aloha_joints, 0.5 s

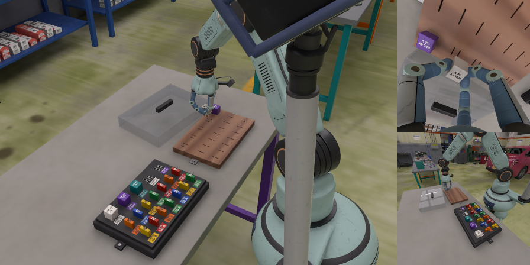R joints 32 28 101 5 46 -125, 415 -265 75, -1 1 -100, 0 100 1, 15, tips 0 -29 145, 1 7 142, -8 7 140. Torso joints 289. Base. Camera -170 766 904, 40 -68 -62, -86 -51 0
[0.557, 0.491, 1.761, 0.090, 0.798, -2.189, 0.10, 0.000, -0.029, 0.145, 0.001, 0.007, 0.142, -0.008, 0.007, 0.140, 0.289, 0.000, 0.000, 0.000]

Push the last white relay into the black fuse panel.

[0.355, 0.325, 1.917, 0.063, 0.799, -1.970, 0.22, 0.000, 0.009, 0.122, -0.031, -0.018, 0.101, 0.023, -0.013, 0.109, 0.289, 0.000, 0.000, 0.000]
